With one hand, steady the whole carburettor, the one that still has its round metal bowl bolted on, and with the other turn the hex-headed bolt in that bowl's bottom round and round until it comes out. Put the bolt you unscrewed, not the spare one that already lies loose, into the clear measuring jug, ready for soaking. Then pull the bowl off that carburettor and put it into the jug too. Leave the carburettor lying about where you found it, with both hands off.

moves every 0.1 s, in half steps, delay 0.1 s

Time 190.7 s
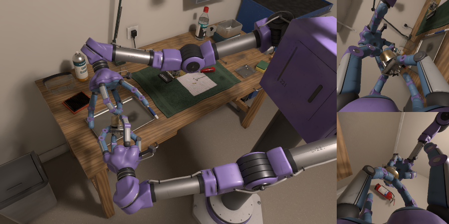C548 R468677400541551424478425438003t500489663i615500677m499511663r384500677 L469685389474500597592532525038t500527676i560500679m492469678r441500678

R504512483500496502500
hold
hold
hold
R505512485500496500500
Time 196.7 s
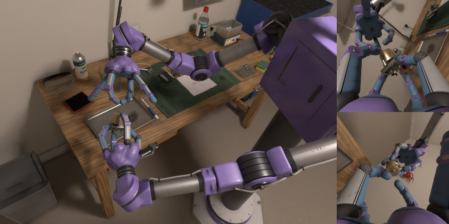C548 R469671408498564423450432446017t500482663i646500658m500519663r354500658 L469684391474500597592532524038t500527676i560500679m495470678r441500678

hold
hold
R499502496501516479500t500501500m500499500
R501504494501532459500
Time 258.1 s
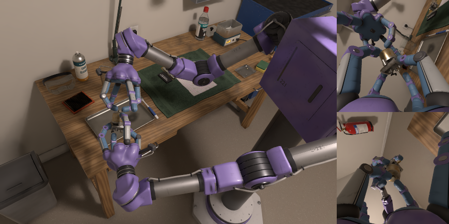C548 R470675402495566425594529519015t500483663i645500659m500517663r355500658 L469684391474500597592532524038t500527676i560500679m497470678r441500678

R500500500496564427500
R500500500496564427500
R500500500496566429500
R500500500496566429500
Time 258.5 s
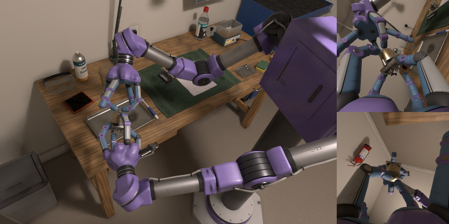C548 R469675402495567426593476472015t500483663i646500658m500517663r354500657 L469684391474500597592532524038t500527676i560500679m497470678r441500678

R500500500494564428500
R500500500494564428500
R500500500496564427500
R500500500496564427500
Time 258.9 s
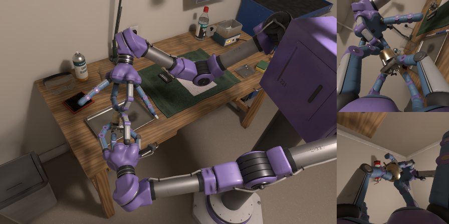C548 R469675402494567426546436439015t500483663i646500658m500517663r354500657 L469684391474500597592532524038t500527676i560500679m497470678r441500678

R500500500496564427500
R500500500496564427500
R500498500496564429500
R500500500494564430500
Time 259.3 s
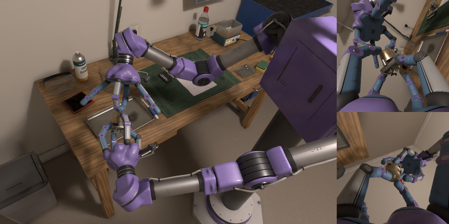C548 R469675402495567426476427436015t500483663i646500658m500517663r354500657 L469684391474500597592532524038t500527676i560500679m497470678r441500678

R500500500494564428500
R500500500496564427500
R500500500496564427500
R500500500496566429500
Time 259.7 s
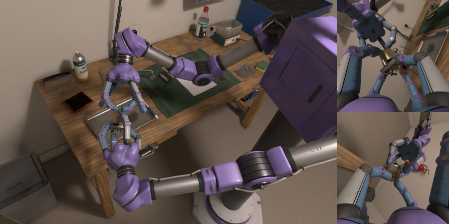C548 R469675402495567426418455465015t500483663i646500658m500517663r354500657 L469684391474500597592532524038t500527676i560500679m497470678r441500678

R500500500496566427500
R500498500494564428500
R500500500494564430500
R500500500496564429500
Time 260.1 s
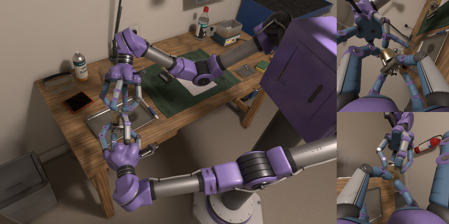C548 R469675402495567426401505512015t500483663i646500658m500517663r354500657 L469684391474500597592532524038t500527676i560500679m497470678r441500678

R502500500496564427500
R500500500496558435500
R500500500496548448500
R500500500496532466500
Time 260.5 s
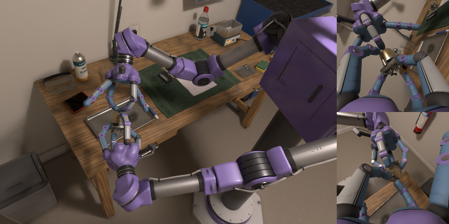C548 R469675402495567426430550550015t500483663i646500658m500517663r354500657 L469684391474500597592532524038t500527676i560500679m497470678r441500678

R500500500499514486500
hold
hold
hold
R500500502
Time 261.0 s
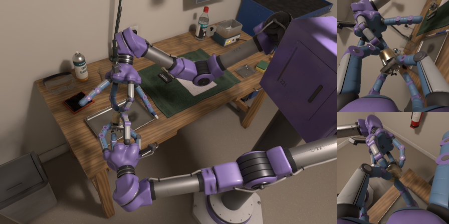C548 R469675402494567426441558556015t500483663i646500658m500517663r354500657 L469684391474500597592532524038t500527676i560500679m497470678r441500678

R500500502500502502500
hold
R500500500500500500500
hold
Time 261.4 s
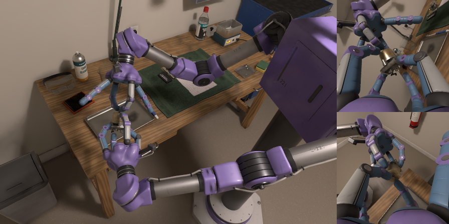C548 R469675402493567426441557557015t500483663i646500658m500517663r354500657 L469684391474500597592532524038t500527676i560500679m497470678r441500678

hold
Rt500505500m500495500
hold
Rt500505500m500495500
Rt500505500m500494500
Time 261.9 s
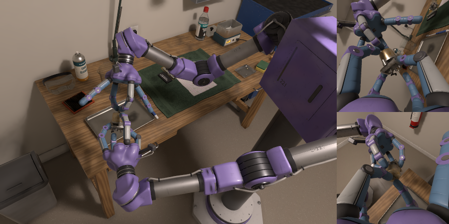C548 R469675402494567426441557557007t500487663i646500658m500514663r354500657 L469684391474500597592532524038t500527676i560500679m497470678r441500678

Rt500505500m500495500
Rt500503497m500494495r501500501
Rt500503496i498500502r503500503
Ri497500503m500494494r505500504
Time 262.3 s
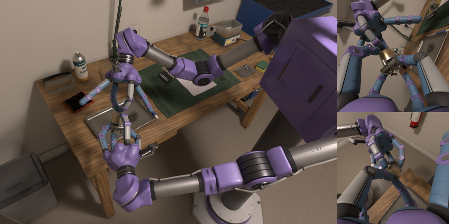C548 R469675403494567426441557557003t500489665i646500658m500511665r354500658 L469684391474500597592532524038t500527676i560500679m497470678r441500678

Rt500504496m500493495r504500503
hold
Rt500505496i498500502m500492494r504500503
Rt500506495m500491493
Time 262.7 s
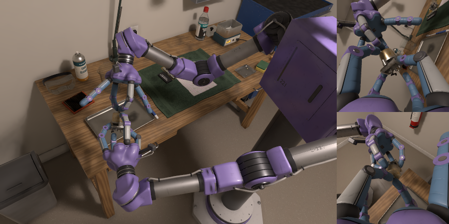C548 R469675402494567426441557557003t500489663i643500661m500511663r359500662 L469684391474500597592532524038t500527676i560500679m497470678r441500678

Rt500507495i498500502m500490493r504500503
Rm500489492r503500502
hold
Rt500508494i499500501m500488491r502500502
Rt500509493m500487490r502500502
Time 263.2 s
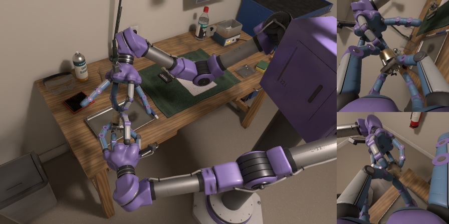C548 R469675402494567426441557557003t500489663i640500663m500511663r364500665 L469684391474500597592532524038t500527676i560500679m497470678r441500678

hold
Rt500510492i499500501m500485488r503500502
hold
Rt500511491i499500501m500484487r502500501
hold
Ri499500501m500482486r501500501
Rt500512490m500482485r502500501
hold
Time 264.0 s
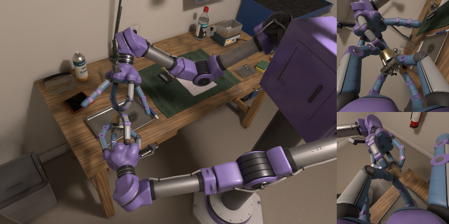C548 R469675402494567426441557557003t500489663i638500665m500511663r368500669 L469684391474500597592532524038t500527676i560500679m497470678r441500678

Rt500513489i499500501m500480483r502500501
hold
Rt500514488i498500501m500479482r501500501
hold
Rt500515487i499500501m500478480r502500501
Ri495500503m500477480r502500501
hold
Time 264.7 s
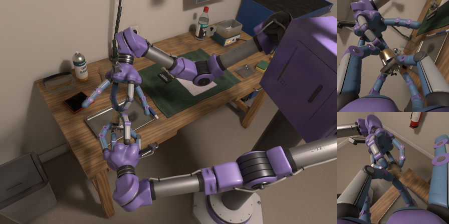C548 R469675402494567426441557557003t500489663i636500666m500512663r372500671 L469684391474500597592532524038t500527676i560500679m497470678r441500678

Rt500516486i498500502m500476478r502500501
Rt500517485i496500502m500475477
hold
R500500500500498502500t500517484i497500501m500474476r502500501
R500500500501490512500t500518484i496500502m500473475
R500500500503480522500t500518483i496500502m500473474r503500502
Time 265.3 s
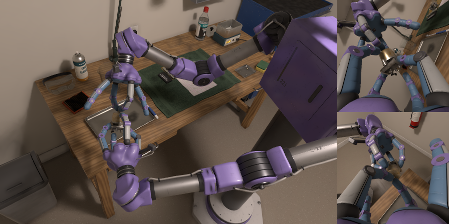C548 R469675402494567426440557556003t500489663i627500671m500512663r374500672 L469684391474500597592532524038t500527676i560500679m497470678r441500678

R500502500503472532500
R500500500503464538500t500519482i497500502m500472472r502500501
R500500500504456546500
R500500500505450556500t500520481i498500501m500470471r502500501
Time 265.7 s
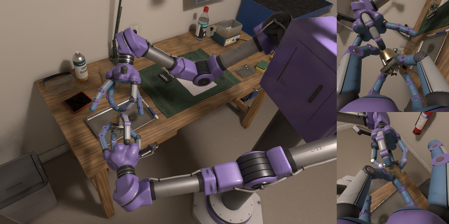C548 R469675402494567426419540543003t500489663i623500673m500512663r377500674 L469684391474500597592532524038t500527676i560500679m497470678r441500678

R500500500504442565500
R500500500505438569500t500521480i498500501m500469469r502500501
R500500500506436570500
R500500500506434572500t500521479i498500501m500468467r502500501
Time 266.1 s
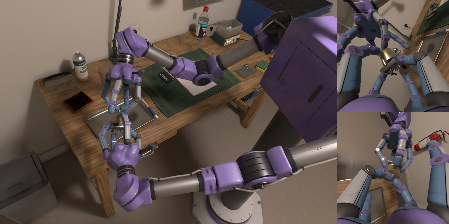C548 R469675403494567426400497506003t500489663i621500674m500512664r379500674 L469684391474500597592532524038t500527676i560500679m497470678r441500678

R500500500506434572500
R500500498506436572500t500522478i498500501m500467466r503500501
R500500500506436572500
R500500500506434572500t500523477i497500501m500466464r502500501
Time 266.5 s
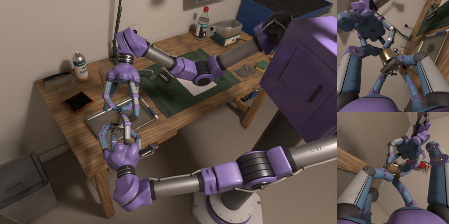C548 R469675402493567426424448460003t500489663i619500675m500512664r381500675 L469684391474500597592532524038t500527676i560500679m497469678r441500678

R500500500506434570500
R500500500506436570500
R500500500506436572500
R500500500506434572500r501500501
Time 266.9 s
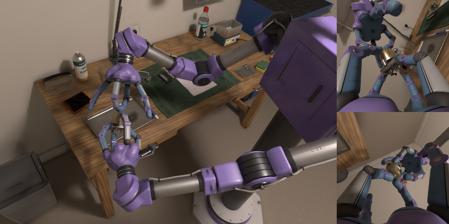C548 R469675403494567426486426434003t500489663i616500676m500512664r383500676 L469684391474500597592532524038t500527676i560500679m497470678r441500678

R500500500506434572500
R500500500506436572500
R500500500506436572500
R500500500506434572500
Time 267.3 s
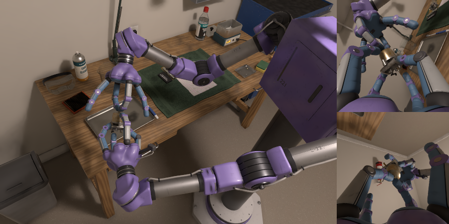C548 R469675403494567426555441441003t500489663i616500676m500512664r384500677 L469684391474500597592532524038t500527676i560500679m497470678r441500678

R500502500506434572500
R502500500506436572500
R502500500506436570500
R500500500506434570500
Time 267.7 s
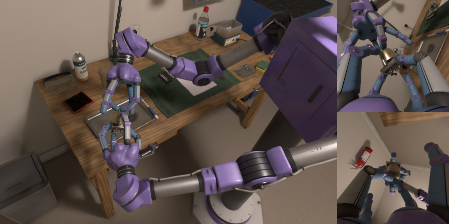C548 R469675403494567426596485478003t500489663i616500676m500512664r384500677 L469684391474500597592532524038t500527676i560500679m497470678r441500678

R500500500506434572500
R500498502504436573500
R501498504504436573500
R499496506506436570500
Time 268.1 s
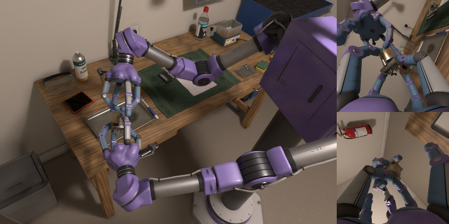C548 R469675403494567426589537526003t500489663i616500676m500512664r384500677 L469684391474500597592532524038t500527676i560500679m498470678r441500678

R499496504506444562500
R501496504505454550500
R501496504503472530500
R499496504501490512500
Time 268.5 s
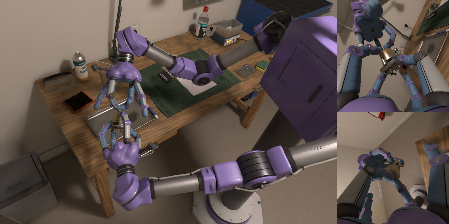C548 R469674403494567426547567557003t500489664i616500676m500511664r384500677 L469684391475500597592532524038t500527676i560500679m498470678r441500678

R498498502
R500498502500500500500
hold
hold
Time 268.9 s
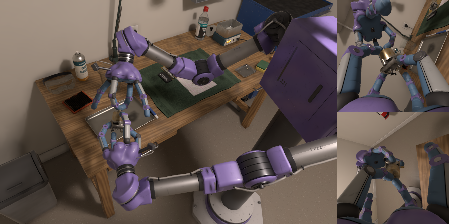C548 R470674403494567426540570560003t500489664i616500676m500511664r384500677 L469684391475500597592532524038t500527676i560500679m498470678r441500678

R500502498t500520480m500470470
R499504494t500509493m500486489
R499504496t500499500m500501500
Rt500497500m500503500
Rt500495500m500505500
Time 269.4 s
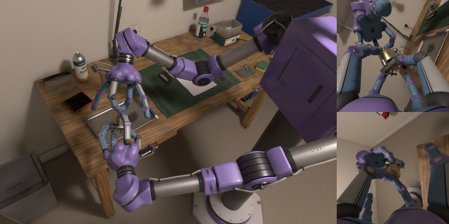C548 R469675402494567426540570560003t500489664i616500676m500511664r384500677 L469684391474500597592532524038t500527676i560500679m497470678r441500678

Rt500494500i512500494m500506500r488500493
Rt500497500i517500491m500503500r483500490
R500500500499504496500t500499499i517500490r480500488
R500500500498518480500i515500490r485500490
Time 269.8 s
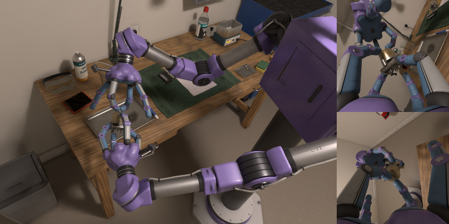C548 R469675403494567426540569560014t500483664i626500672m500517663r374500672 L469684391474500597592532524038t500527676i560500679m497470678r441500678

R500500500497536462500i513500491r488500491
R500500500495550444500i510500492m500500499r492500493
R500500500495560433500
R500500500494564430500r497500497
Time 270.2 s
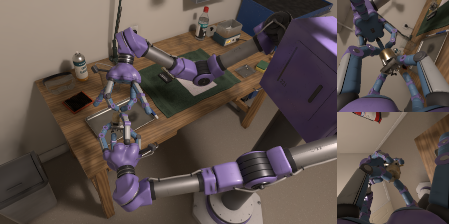C548 R469675403494567426569556545014t500483663i643500660m500516663r357500660 L469684391474500597592532524038t500527676i560500679m497470678r441500678

R502498498494566428500
R500500500494566428500
R500500500494564430500
R500500500494564430500
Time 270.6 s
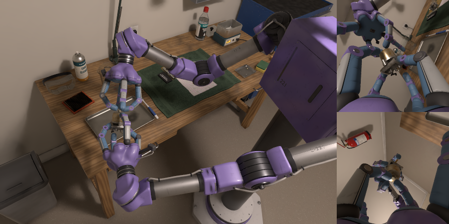C548 R469675402493567426599511501014t500483663i646500658m500516663r354500657 L469684391474500597592532524038t500527676i560500679m497470678r441500678

R500500500494564428500
R500500500494564428500
R500500500496564427500
R500500500496566427500
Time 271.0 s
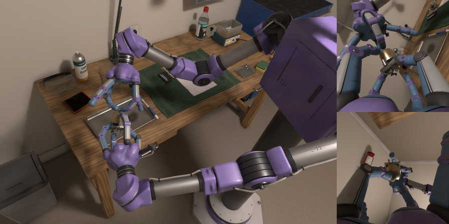C548 R469675403494567426580459456014t500483663i646500658m500516663r354500657 L469684391474500597592532524038t500527676i560500679m497470678r441500678

R500500500494566428500
R500500500494564430500
R500500500494564430500
R500500500494564428500
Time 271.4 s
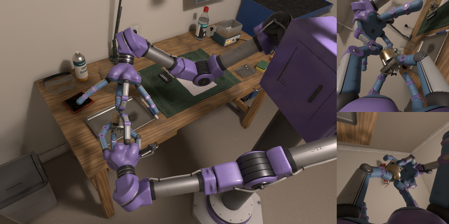C548 R469675403493567426521428433014t500483663i646500658m500516663r354500657 L469684391474500597592532524038t500527676i560500679m497470678r441500678

R500500500494564428500
R500500500494564428500
R500500500494566428500
R500500500494566430500
